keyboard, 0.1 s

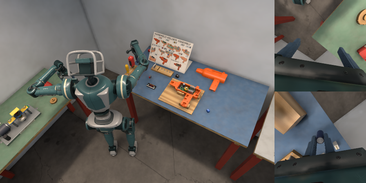R -171 1396 1459, 0 100 -1, -50 0 87, 21. L -824 1317 1187, 0 100 1, -100 0 7, 110. Base. Camera 1471, -10 80 60, 99 12 0

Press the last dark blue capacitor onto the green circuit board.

R> d11 r11 s11 e2 x21
